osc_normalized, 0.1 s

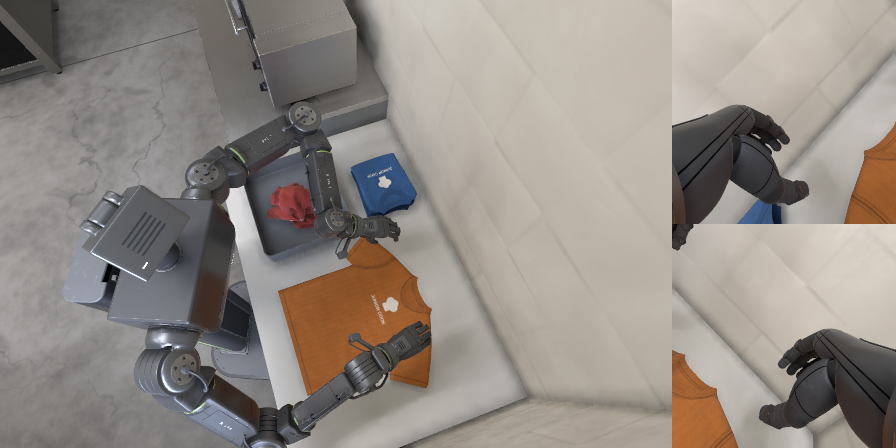R 588 -89 195, 35 24 -90, 74 52 43, 45, tips 12 10 105, 18 68 105, 3 69 105, -10 69 102, -23 71 92. L 519 171 191, 33 5 -94, -93 -13 -33, 45, tips 13 -10 105, 18 -68 105, 3 -68 105, -10 -69 102, -23 -70 92. Base. Camera 448 -218 1208, -7 39 -92, 100 5 -5

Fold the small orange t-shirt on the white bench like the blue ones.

[0.010, 0.000, -0.021, -0.011, 0.012, 0.007, -0.12, 0.000, 0.000, 0.000, 0.000, 0.000, 0.000, 0.000, 0.000, 0.000, 0.000, 0.000, 0.000, 0.000, 0.000, 0.000, 0.002, 0.000, -0.021, -0.004, 0.013, 0.007, -0.12, 0.000, 0.000, 0.000, 0.000, 0.000, 0.000, 0.000, 0.000, 0.000, 0.000, 0.000, 0.000, 0.000, 0.000, 0.000, 0.000, 0.000, 0.000]
